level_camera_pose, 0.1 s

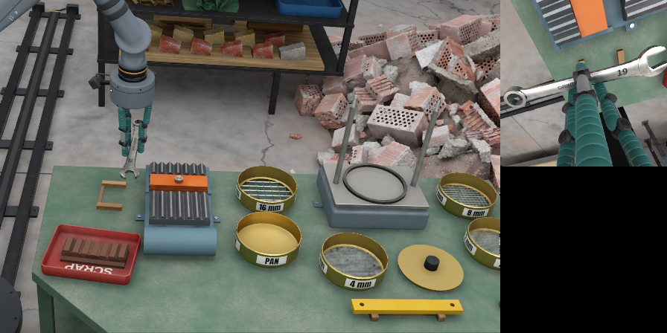R -175 971 1422, 0 100 4, 49 4 -87, 30. Camera 1842, 7 57 82, 99 -12 0
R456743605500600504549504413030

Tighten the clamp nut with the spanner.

R448747598499600501551501414020
